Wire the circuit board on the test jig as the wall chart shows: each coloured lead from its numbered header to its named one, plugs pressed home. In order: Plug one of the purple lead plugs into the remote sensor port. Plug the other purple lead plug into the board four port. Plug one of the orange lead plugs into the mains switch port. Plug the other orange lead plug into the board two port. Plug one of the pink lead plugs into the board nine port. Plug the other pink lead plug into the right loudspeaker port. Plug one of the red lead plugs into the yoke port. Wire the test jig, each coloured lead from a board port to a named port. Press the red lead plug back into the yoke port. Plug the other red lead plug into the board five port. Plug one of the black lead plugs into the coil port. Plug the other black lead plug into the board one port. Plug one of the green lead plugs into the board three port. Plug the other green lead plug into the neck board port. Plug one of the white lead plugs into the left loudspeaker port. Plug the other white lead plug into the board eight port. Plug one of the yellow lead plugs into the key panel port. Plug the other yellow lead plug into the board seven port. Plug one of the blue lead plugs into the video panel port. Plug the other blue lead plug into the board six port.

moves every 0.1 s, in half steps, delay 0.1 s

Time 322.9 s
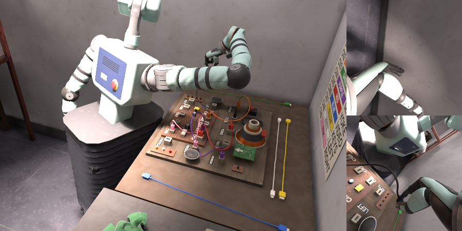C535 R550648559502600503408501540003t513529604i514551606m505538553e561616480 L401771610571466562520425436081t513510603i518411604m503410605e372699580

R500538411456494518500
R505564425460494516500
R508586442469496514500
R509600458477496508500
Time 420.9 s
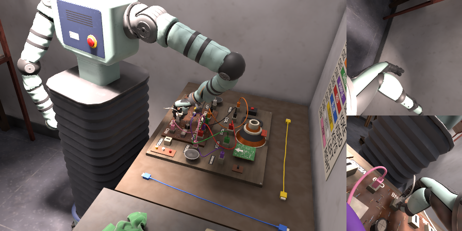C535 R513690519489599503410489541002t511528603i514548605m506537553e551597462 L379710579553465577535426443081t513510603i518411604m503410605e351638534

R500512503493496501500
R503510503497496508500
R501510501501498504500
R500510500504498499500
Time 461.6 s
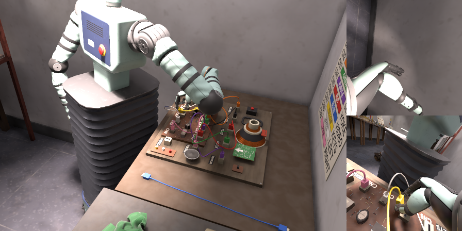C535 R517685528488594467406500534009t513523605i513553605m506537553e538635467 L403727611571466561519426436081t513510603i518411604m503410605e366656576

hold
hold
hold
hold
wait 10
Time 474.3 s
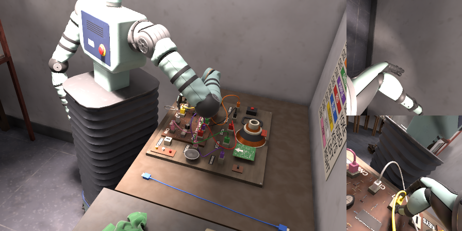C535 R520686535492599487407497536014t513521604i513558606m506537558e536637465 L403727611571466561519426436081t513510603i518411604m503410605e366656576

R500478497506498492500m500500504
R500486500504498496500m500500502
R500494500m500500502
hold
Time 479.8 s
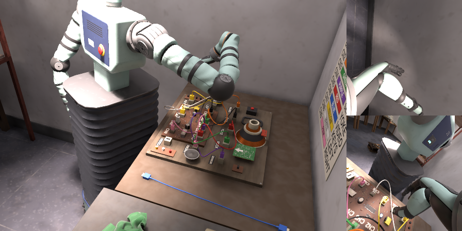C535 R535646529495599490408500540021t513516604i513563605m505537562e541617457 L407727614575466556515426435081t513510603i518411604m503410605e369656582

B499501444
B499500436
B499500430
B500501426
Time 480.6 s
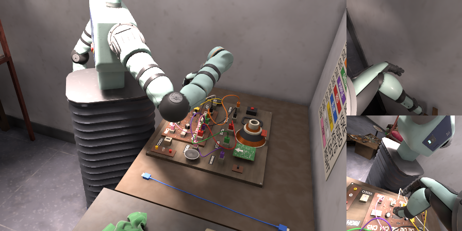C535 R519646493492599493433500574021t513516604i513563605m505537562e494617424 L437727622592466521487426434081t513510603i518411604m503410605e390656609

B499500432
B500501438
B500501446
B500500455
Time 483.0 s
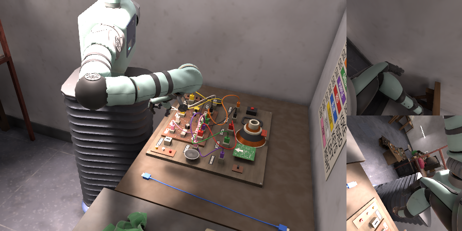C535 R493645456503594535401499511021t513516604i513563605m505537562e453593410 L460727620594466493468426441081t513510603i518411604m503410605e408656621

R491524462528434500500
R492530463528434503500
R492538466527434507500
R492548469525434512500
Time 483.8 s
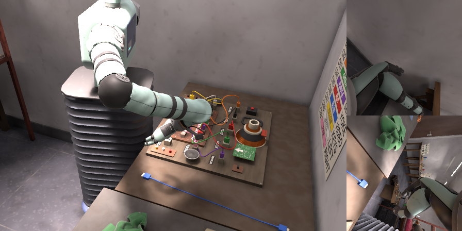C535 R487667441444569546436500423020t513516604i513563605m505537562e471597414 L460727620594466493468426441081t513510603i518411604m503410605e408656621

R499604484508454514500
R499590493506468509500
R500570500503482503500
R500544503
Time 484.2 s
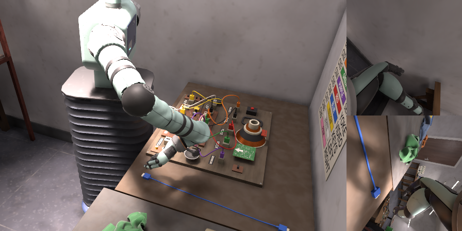C535 R486687438428561535457500410020t513516604i513563605m505537562e481608420 L460727620594466493469426441081t513510603i518411604m503410605e408656621

R500520503
R500506503499498499500
R501500501499498499500
hold
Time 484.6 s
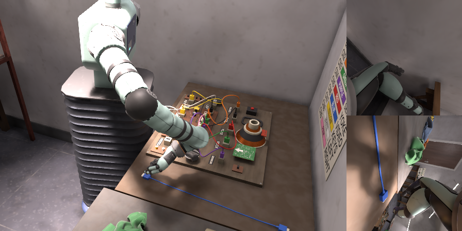C535 R486690438428561533458500409020t513516604i513563605m505537562e482610421 L460727620594466493468426441081t513510603i518411604m503410605e408656621

hold
R496524501
R491548503499502499500
R494550503
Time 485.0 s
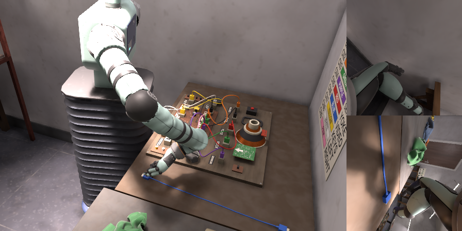C535 R485696439429562533458500409020t513516604i513563605m505537562e482615422 L460727620594466493468426441081t513510603i518411604m503410605e408656621

R499542501
R500526500
R500512500
hold
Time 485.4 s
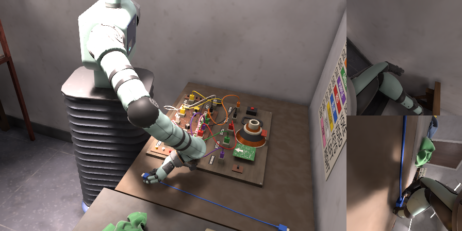C535 R485703438429562533457500410020t511517604i512563605m505537562e483619424 L460727620594466493468426441081t513510603i518411604m503410605e408656621

hold
Rt502500500
Ri501499500
Rt502502500i501497500
R497500503500498500500t502504500i501495500
R497500503500496500500
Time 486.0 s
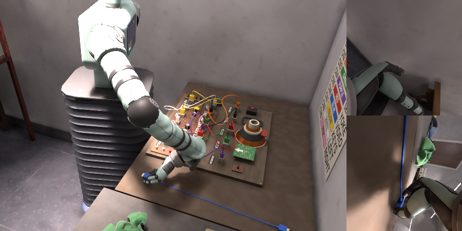C535 R485703439429562533458500409020t511517604i512562605m505537562e483619424 L460727620594466493468426441081t513510603i518411604m503410605e408656621

Rt501504500i500494500
Rt501504500
Rt502504500i501493500
Rt502504500i501492499
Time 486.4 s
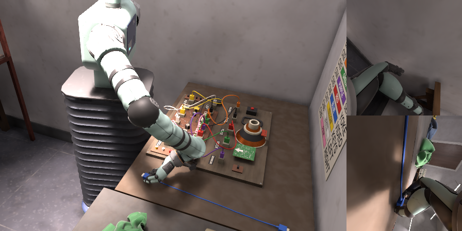C535 R485703439428562532459499409015t511521604i512560606m505537562e483619424 L460727620594466493468426441081t513510603i518411604m503410605e408656621

Rt501504500i501492499
Rt501504500i501491499
Rt501504500
Rt501504500i501492499
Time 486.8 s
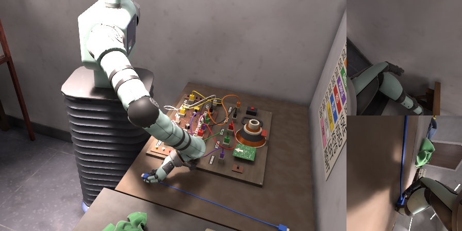C535 R485703438428562532459499409011t511524604i512557606m505537562e483619424 L460727620594466493468426441081t513510603i518411604m503410605e408656621

Rt501505500i501491499
Rt501502499i501493498
R497492503t502507498i502488497m500500498
R499478504501502499500t502512496i503483494m500500497
R504456504499508493500i502487496
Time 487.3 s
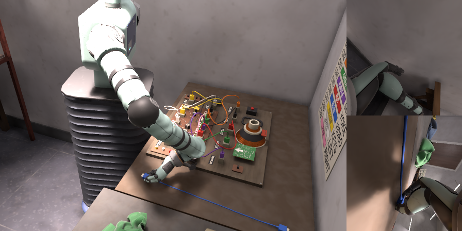C535 R484702439428562532459499409009t512524605i513554606m505537561e482618423 L460727620594466493468426441081t513510603i518411604m503410605e408656621

R506436506493518487500t501511497i502489497m500500497
R505422514488534479500t501513496i501488497e454452464
R505420523482546473500t501514496i502487496m500500497e438456462
R505430526474552470500i502486495
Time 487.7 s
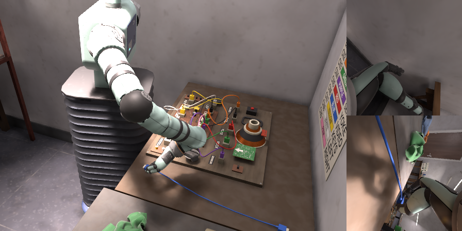C535 R487688441444573539442500418008t512525604i512554606m505537558e473607416 L460727620594466493468426441081t513510603i518411604m503410605e408656621

R505444531469558471500m500500497
R507454535466560474500
R508460540464560477500i502486496m500500498
R511466545459560481500
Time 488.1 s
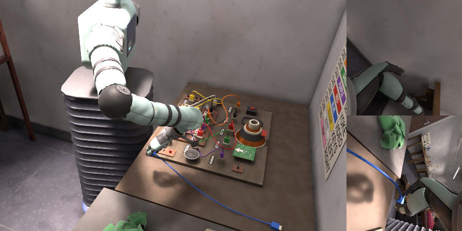C535 R489677448480592535413500450008t512525604i513554605m505537555e463604412 L460727620594466493468426441081t513510603i518411604m503410605e408656621

R512470552459558487500m500501498
R515476555458558491500
R518482558456558495500
R520490561456558501500
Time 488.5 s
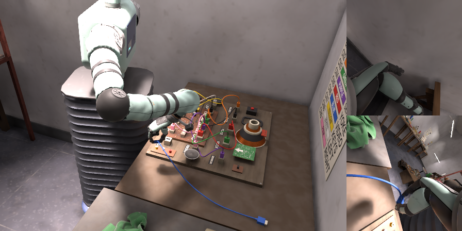C535 R493672458500600506400500493009t512525604i513554606m505538553e467611414 L460727620594466493468426441081t513510603i518411604m503410605e408656621

R523500564458556505500
R526526567467544507500t502512496i502488496
R526550567480530505500t501508498i501492498
R519552551489516503500t501510497i501491497
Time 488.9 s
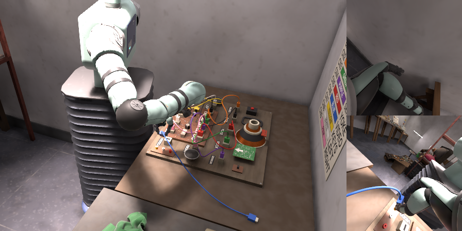C535 R498676472493598480404500529009t512524604i513554606m505538553e479625425 L460727620594466493468426441081t513510603i518411604m503410605e408656621

R511544531t502511497i502489497
R504530516t502513496i502488496
R500514506t501514496i502486496
Rt501513496i502488496
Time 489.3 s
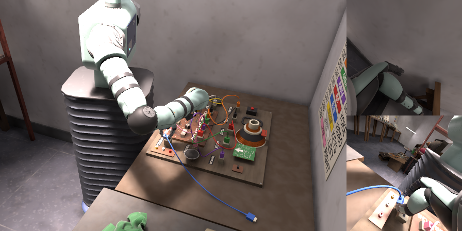C535 R500684478491597477406500534009t512525604i513554606m505538553e481631429 L460727620594466493468426441081t513510603i518411604m503410605e408656621

Rt501508498i501492498
Rt501507498i501493498m500500501
hold
hold
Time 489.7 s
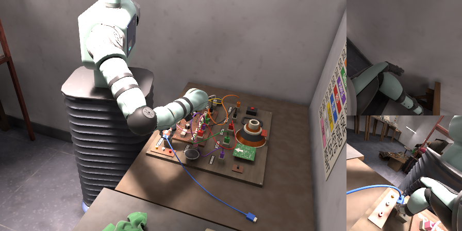C535 R500685478492597477406500534009t512524604i513554606m505538553e481631429 L460727620594466493468426441081t513510603i518411604m503410605e408656621

Rm500500501
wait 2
R500510506499504496500
R500520508497506494500
R500520506497502494500
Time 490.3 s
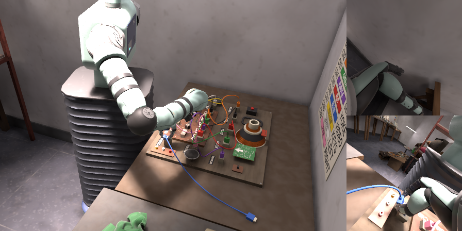C535 R500686478493597476406502535009t512524604i513554605m505538554e480633430 L460727620594466493468426441081t513510603i518411604m503410605e408656621

R500516506
R503506509504500499500
R504498510509500497500
R504494510511500494500
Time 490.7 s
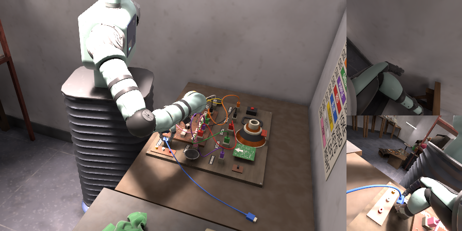C535 R500689480495597478407503536009t512524604i513554605m505538554e480634431 L460727620594466493468426441081t513510603i518411604m503410605e408656621

R503494511511500494500
R501496510510500496500
R504496510509500497500
R504496507507500499500
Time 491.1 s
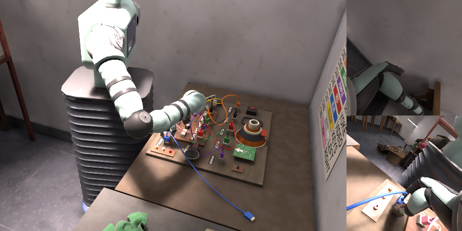C535 R501689482499599485407504536009t512524604i513554605m505538554e478635430 L460727620594466493468426441081t513510603i518411604m503410605e408656621

R501496504506500497500
R500496503t501506499i501492498
R500492503
R500482503
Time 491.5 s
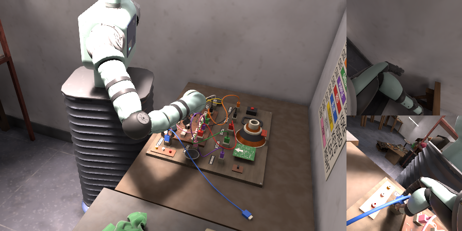C535 R502689483500599489407504536010t513524604i513554605m505538554e477635430 L460727620594466493468426441081t513510603i518411604m503410605e408656621

R500476503
R503484509
R505496514
R506502511
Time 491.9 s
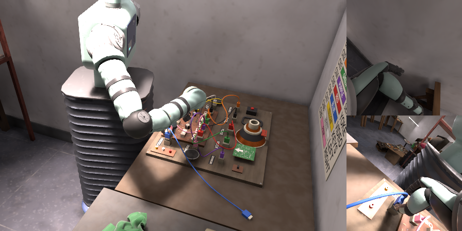C535 R502685484500599489407504536010t513523605i513554605m505538554e479635431 L460727620594466493468426441081t513510603i518411604m503410605e408656621

R503502506
R500502503
hold
hold
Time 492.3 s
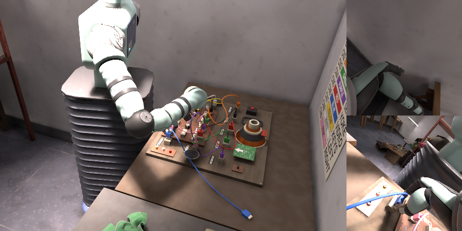C535 R502686486500599489407504536010t513523605i513554605m505538554e479635431 L460727620594466493468426441081t513510603i518411604m503410605e408656621

hold
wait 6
R501498501500494506500
R500500503498492510500
R500502503498494507500
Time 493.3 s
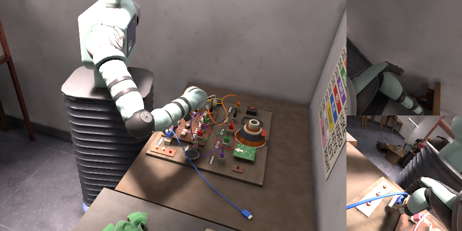C535 R502687486497599488406502534010t513523605i513554605m505538554e481635432 L460727620594466493468426441081t513510603i518411604m503410605e408656621

R501502501
R500504500
R497506500
Rt500508498i501492498
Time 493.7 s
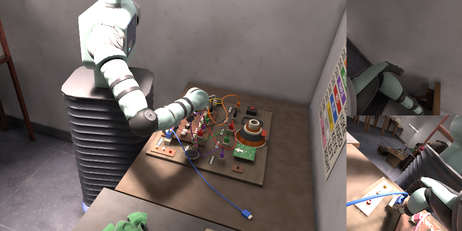C535 R502688486496599488405500532010t513523605i513554605m505538554e482635433 L460727620594466493468426441081t513510603i518411604m503410605e408656621

R500502500t500509498i501491498
Rt501511497i502489497m500500499
Rt501512497i502488497
Rt501513496i502487496
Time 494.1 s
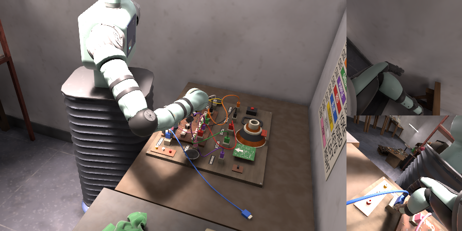C535 R502688486496599488405500532009t513524604i513553605m506538554e482635433 L460727620594466493468426441081t513510603i518411604m503410605e408656621

Rt502521493i503479492
R500500500500502500500t504531486i506470484
R500502497501502501500t504532485i507469483
R501504496506502503500
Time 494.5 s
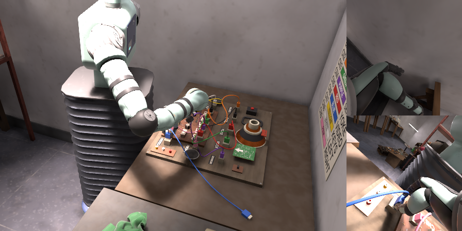C535 R502688486495599488405499533008t513525604i513552605m506538553e481635433 L460727620594466493468426441081t513510603i518411604m503410605e408656621

R500506497503500500500t504532485
R499508499496500496500
R500510500493502498500
R504512501496502507500
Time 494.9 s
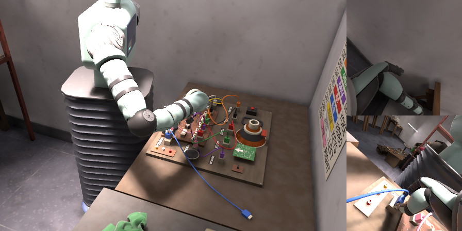C535 R502689486496599488406500533007t513525604i513553605m506538553e481635433 L460727620594466493468426441081t513510603i518411604m503410605e408656621

R507512499501500513500
R506512494507502513500
R503512494508502506500
R499510496506500494500
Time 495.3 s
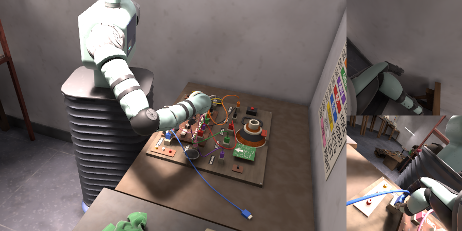C535 R503690486487599490406492534007t513525604i513553605m506538553e483636434 L460727620594466493468426441081t513510603i518411604m503410605e408656621

R496510499499500487500
R494510500493500487500
R497512500493498496500
R503512500494498506500
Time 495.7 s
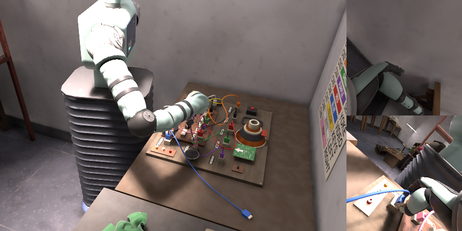C535 R502690486495599489406499534008t513525604i513552605m506538553e481636433 L460727620594466493468426441081t513510603i518411604m503410605e408656621

R504510499498498507500
R501510496504498501500
hold
R500512497501500499500
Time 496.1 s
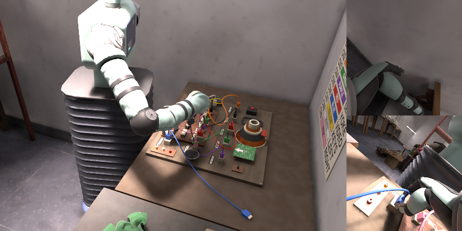C535 R502690486492599489406496533008t513525604i513552605m506538553e482636434 L460727620594466493468426441081t513510603i518411604m503410605e408656621

hold
hold
R501506499t501517494i503483494
R500500500t501500500i500499500
R500500500t500499500i500501500
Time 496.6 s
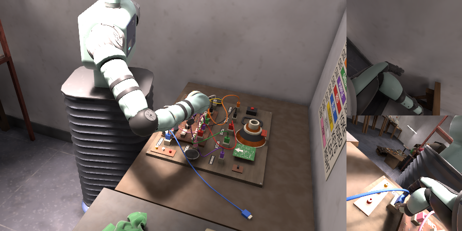C535 R502690486493599489405497532008t513524604i513553605m506538553e482636434 L460727620594466493468426441081t513510603i518411604m503410605e408656621

R500496500t500499500i500501500
R501480499t500499500i500501500
R500458497t500498500i500502500
R501424496500502500500t500493500i500507500m500499503
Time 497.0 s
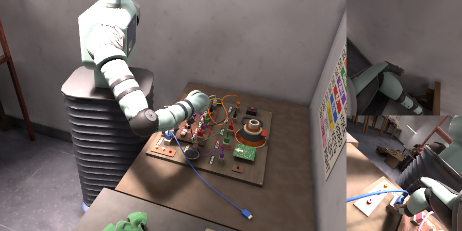C535 R503687486493599489406497533012t514522604i513556605m506538553e483634432 L460727620594466493468426441081t513510603i518411604m503410605e408656621

R506396494503504500500t499494500i500507500m500500505e507460479
R512384486504512499500i500504500m500500505e499458473
R519382473509520497500m500500505e489454469
R529392458513530496500m500499504e475458463
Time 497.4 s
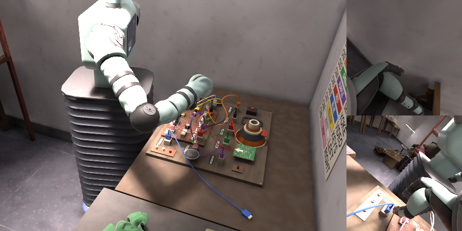C535 R505665483494600492408498539021t513516604i513562605m506537558e482624426 L460727620594466493468426441081t513510603i518411604m503410605e408656621

R539406445517538492500
R549436433519546488500m500500502
R556464423519552485500t500501500
R561484419519554482500
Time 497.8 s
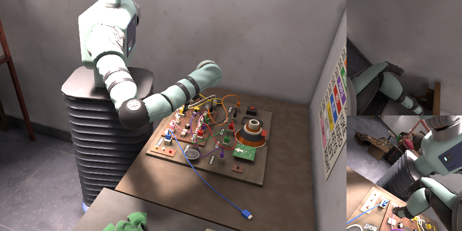C535 R514648471502600506424498565021t513516604i513562605m506536562e472619419 L460727620594466493468426441081t513510603i518411604m503410605e408656621

R561496419517556478500e451524492
R561500419513556476500e455532499
R561500419510556476500e465532504
R561506419507556473500
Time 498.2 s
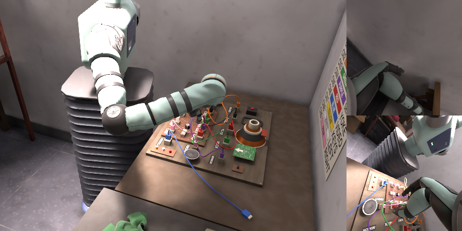C535 R526647455520597514452497588020t513517604i513562605m506537562e464623418 L460727620594466493468426441081t513510603i518411604m503410605e408656621

R560510422505556473500
R560508422502556473500
R562508423500556472500
R560518424496556470500
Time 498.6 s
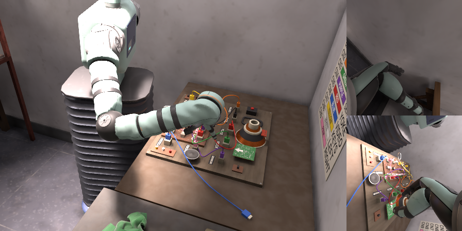C535 R542648435545589503497498600020t513517604i513562605m506537562e459632421 L460727620594466493468426441081t513510603i518411604m503410605e408656621

R559534426493556473500e498558538
R557548433492556474500
R556560437489554474500
R550578443486548477500
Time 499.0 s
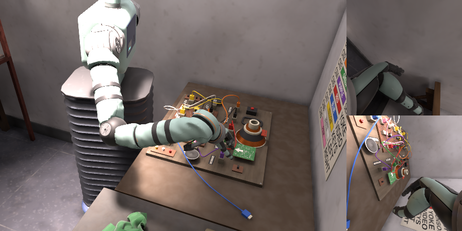C535 R555657418558578478536499593020t513517604i513562605m506537562e461645430 L460727620594466493468426441081t513510603i518411604m503410605e408656621

R543592450488544481500
R539600457486542483500
R536600462485540484500
R526588475487532490500
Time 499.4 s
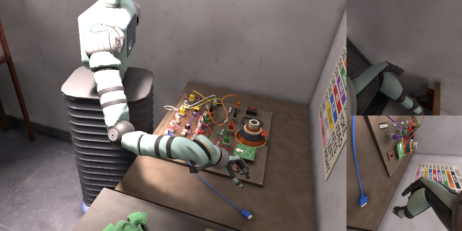C535 R564674407558569456561499579020t513517604i513562605m506537562e464652440 L460727620594466493468426441081t513510603i518411604m503410605e408656621

R514568486490522493500
R504544496493512496500
R500522500497506500500
R499508501
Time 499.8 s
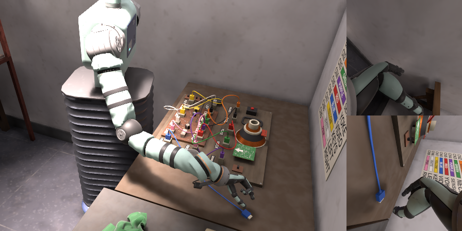C535 R568689402554562443573500568020t513517604i513562605m506537562e468657449 L460727620594466493468426441081t513510603i518411604m503410605e408656621

hold
hold
R501498501
R501502501
R500524500499506499500
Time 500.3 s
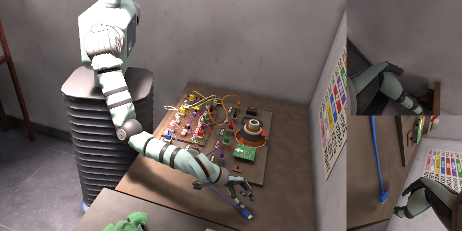C535 R568691402553562442574500567020t513517604i513562605m506537562e468657449 L460727620594466493468426441081t513510603i518411604m503410605e408656621

R500546497499510499500e515506524
R501548499
R501540501
R499526501
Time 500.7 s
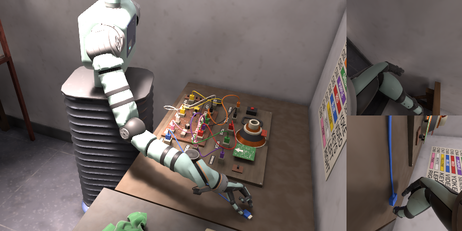C535 R568700402551561440577500564020t513517604i513562605m506537562e471657453 L460727620594466493468426441081t513510603i518411604m503410605e408656621

R499514501
hold
hold
Rt502499500i501500500
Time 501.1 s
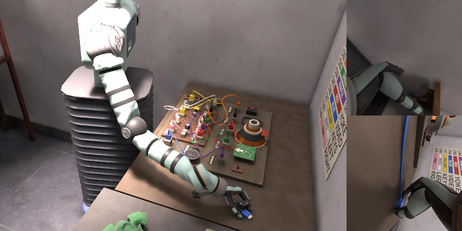C535 R568703402551561439577500564020t511517604i512562605m506537562e472657453 L460727620594466493468426441081t513510603i518411604m503410605e408656621

hold
Rt502502500i501497500
Rt502505500i501495500
hold
Ri501494500
Rt502504500
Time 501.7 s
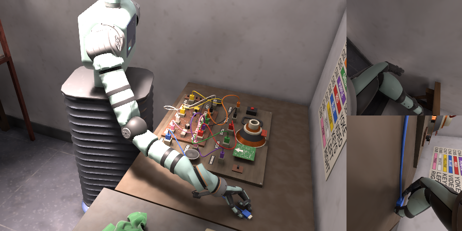C535 R568702402551561439577500564016t511520604i512560606m506537562e472657453 L460727620594466493468426441081t513510603i518411604m503410605e408656621

Rt501504500i500493500
Rt501504500i501493499
Rt501505500i501492499
Ri501491499
Rt501504500
